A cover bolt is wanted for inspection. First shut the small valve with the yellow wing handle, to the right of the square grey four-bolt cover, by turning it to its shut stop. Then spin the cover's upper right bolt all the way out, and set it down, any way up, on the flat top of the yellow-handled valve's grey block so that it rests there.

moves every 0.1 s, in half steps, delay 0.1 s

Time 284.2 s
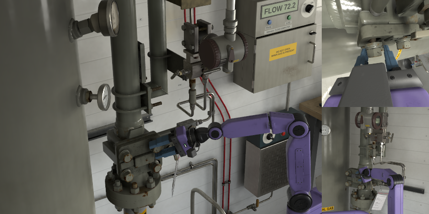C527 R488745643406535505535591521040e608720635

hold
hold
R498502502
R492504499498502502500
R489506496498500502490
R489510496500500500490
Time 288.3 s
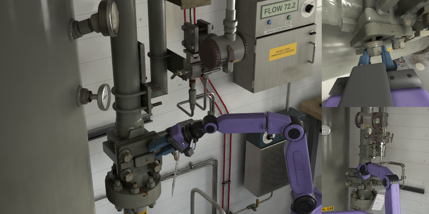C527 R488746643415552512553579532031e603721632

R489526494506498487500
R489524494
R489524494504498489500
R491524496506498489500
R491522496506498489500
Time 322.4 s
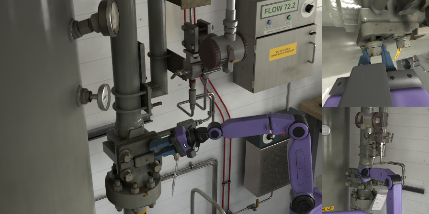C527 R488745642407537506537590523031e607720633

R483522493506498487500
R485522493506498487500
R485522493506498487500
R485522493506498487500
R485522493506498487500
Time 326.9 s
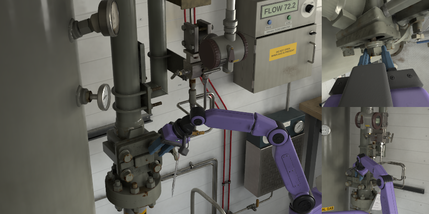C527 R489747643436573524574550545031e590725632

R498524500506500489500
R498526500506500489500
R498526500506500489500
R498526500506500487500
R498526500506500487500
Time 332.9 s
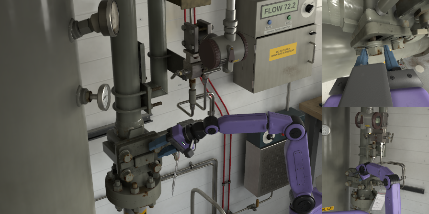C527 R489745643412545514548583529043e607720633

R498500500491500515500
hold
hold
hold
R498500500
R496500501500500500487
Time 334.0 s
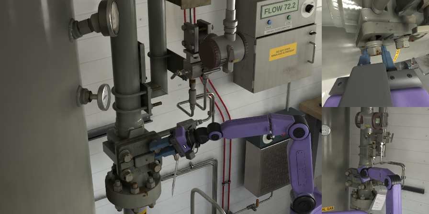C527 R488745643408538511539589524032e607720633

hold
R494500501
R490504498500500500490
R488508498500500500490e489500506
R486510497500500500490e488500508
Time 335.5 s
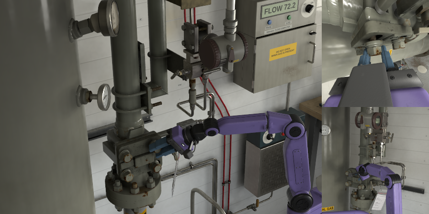C527 R488746643414549516551580531031e604720634

R486522497508500489500
R486522497508500487500
hold
R486524497508500489500
R486524497508500487500
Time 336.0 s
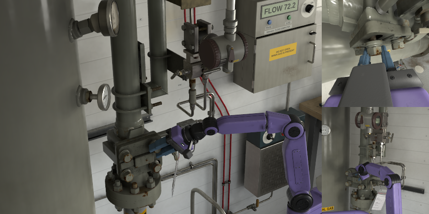C527 R488746643416552517554578532031e603720634

hold
R486524497508500487500
R488524498508500487500
R488524498508500487500
R488524498508500487500
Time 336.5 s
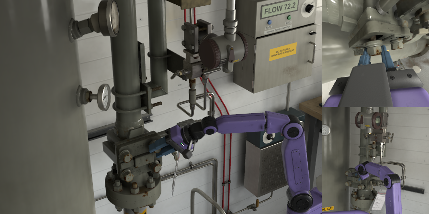C527 R488746643418554518556575534031e602721634

R488524498509498485500
R488524498509498485500
R488524498509500485500
R488524498509500485500
R488524498509500485500
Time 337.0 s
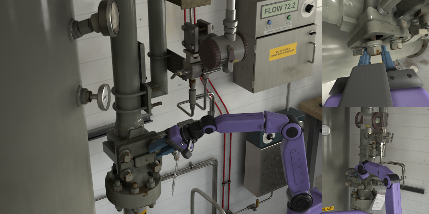C527 R488746643419556519559573535031e601721634

R488524498509498485500
R490524498509498485500
R490526498509498485500
R490526498509498485500
R490526498509500485500
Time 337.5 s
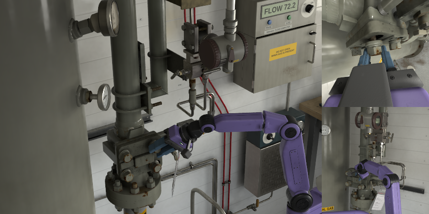C527 R488746643421558520561570536031e600721634

R490526498509500485500
R490526498509498485500
R490526498509500485500
hold
R490526498508500487500
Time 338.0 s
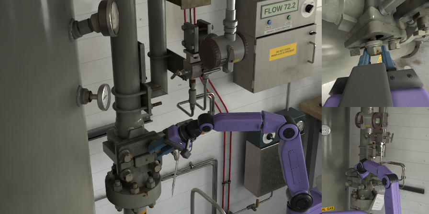C527 R489746643424561522564567538031e598721634

R492526499508500487500
R492526499508500487500
R492526499508500487500
R492526499508500487500
hold
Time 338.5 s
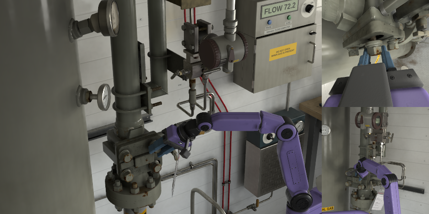C527 R489747643427564523567562540031e597722634

R492524499508500489500
hold
R492524499506500491500
R494522499508500489500
R496520501508500487500
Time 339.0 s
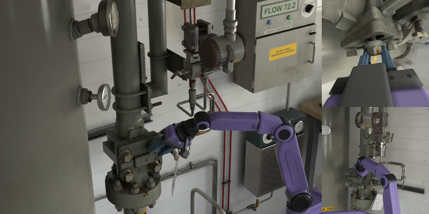C527 R489747643430567526571557542031e594722634

R496518501508500487500
R498514502508500487500
R498512502506500489500
R498510502
R496510501502500498500
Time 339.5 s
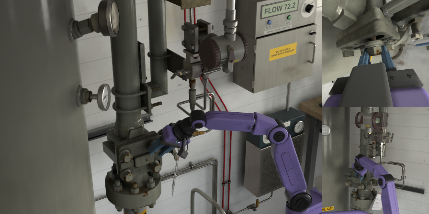C527 R489747643437572529575548545031e590724633

hold
hold
R498512502503500494500
R497514504508500489500
R499516504511500484500
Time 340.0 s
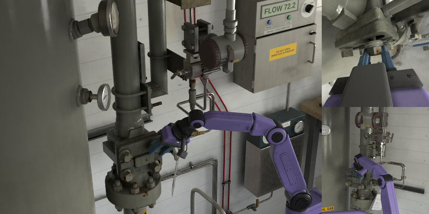C527 R489747643440573531577544546031e588725633

R499518504512500480500
R499518504509500483500
R499520504509500485500
R499520504506500487500
R499522504506500489500
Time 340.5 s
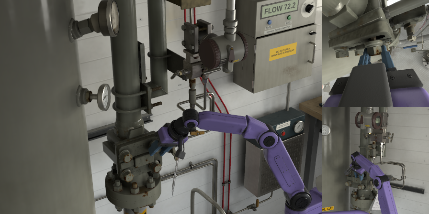C527 R490747644449578537582531549031e581728632

R499522504506500489500
R501524504506500489500
R501524504506500489500
R501524504506500489500
R501526504506500489500
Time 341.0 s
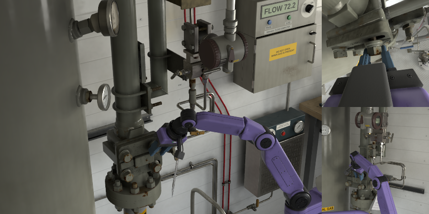C527 R490747644452579539583527549031e579729632

R501526504506500489500
R501526504506500487500
hold
R503526505508500487500
R503526505509500485500
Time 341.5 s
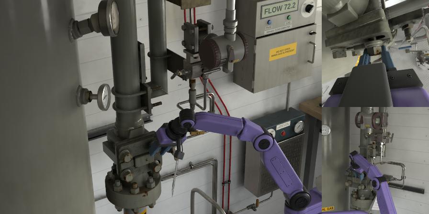C527 R490747644453579540583525550031e578729631

hold
R503526505509500485500
R503526505509500483500
hold
R503526505509500485500
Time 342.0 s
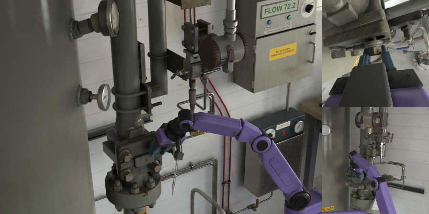C527 R490747644456580541584521550031e576730631

R505526505509500483500
R505526505509500483500
R505526505509500483500
R505526505509500483500
R505526505509500483500
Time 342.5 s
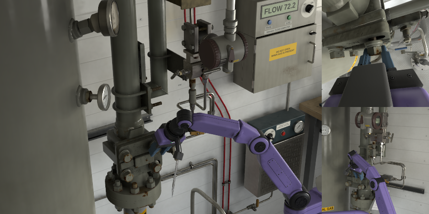C527 R490747644458580543585517551031e574732631

R505524505509500483500
R505524505509500483500
R505524505509500483500
R507524505509500483500
R507524507511500484500
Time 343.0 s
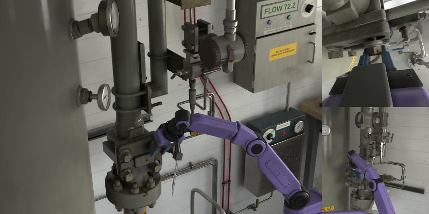C527 R491747644461581544585514551031e572733630

R507524507513500486500
R507524507513500486500
R507524507513500486500
R505522507515500486500
R505520507514502488500
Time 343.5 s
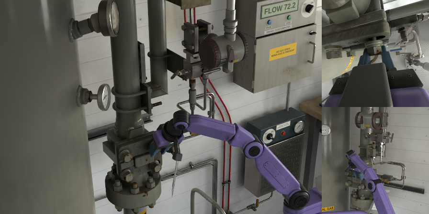C527 R491748644463580547585509551031e569735629

R505520507516500489500
R505518507
R505516507516500491500
R503514507516500491500
R503512507516500491500
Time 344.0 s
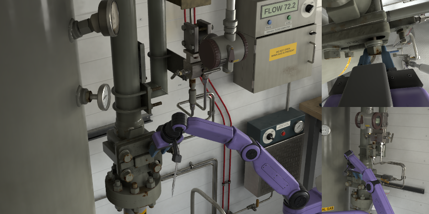C527 R491748644466579551586504551031e567737629

R503510509516500493500
R501508508515500495500
R501506508515500495500
R500500500498500502500
hold
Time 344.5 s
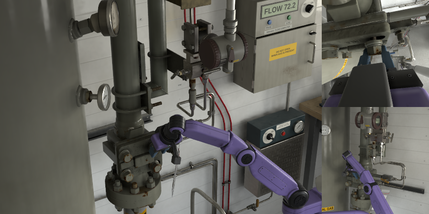C527 R491748645470578555586498551031e563741627

hold
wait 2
R499504506504502503500
R498506510508502503500
R498506510509502504500
R502500500500500500500
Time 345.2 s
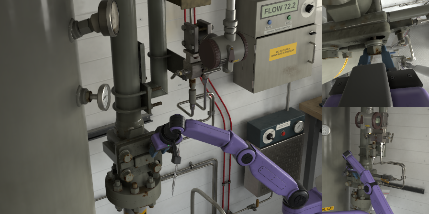C527 R491747645469578554586498551031e564740627

hold
hold
hold
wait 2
R500500502501500504500
R499498504503502507512
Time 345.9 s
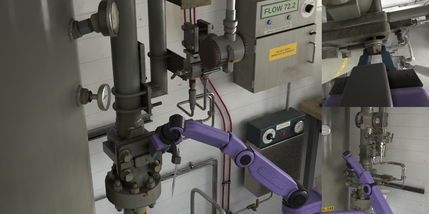C527 R491747645470578555586497551031e562741627

hold
R499498504503500505500
hold
hold
hold
